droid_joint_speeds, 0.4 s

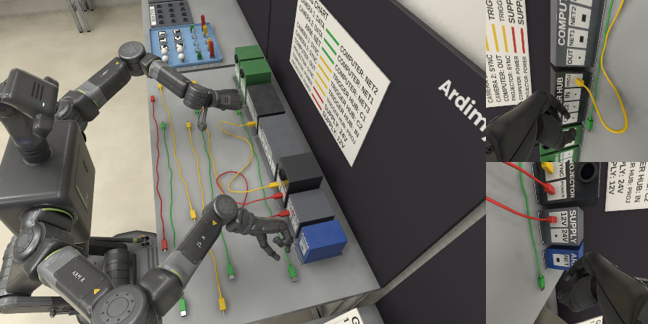R joints 122 48 -118 104 44 -68 33, 615 -323 972, 28 -66 -70, 93 36 4, 10, tips 15 29 124, 16 65 125, 6 43 74, -10 40 66, -22 40 59. L joints 110 47 -103 103 40 -78 31, 615 299 970, 25 67 -70, -95 31 -4, 10, tips 15 -29 124, 15 -65 125, 6 -43 74, -10 -41 66, -22 -39 60. Torso joints 213. Base. Camera 430 -623 1777, 15 61 -78, 97 -23 0

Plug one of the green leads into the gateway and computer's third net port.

[-0.20, -0.25, -0.02, -0.36, 0.00, -0.30, 0.37, 0.90, 0.000, 0.000, 0.000, 0.000, 0.000, 0.000, 0.000, 0.000, 0.000, 0.000, 0.000, 0.000, 0.000, 0.000, 0.000, -0.14, -0.06, -0.04, -0.33, -0.09, -0.08, 0.19, 0.89, 0.000, 0.000, 0.000, 0.000, 0.000, 0.000, 0.000, 0.000, 0.000, 0.000, 0.000, 0.000, 0.000, 0.000, 0.000, -0.001, 0.000, 0.000, 0.000]
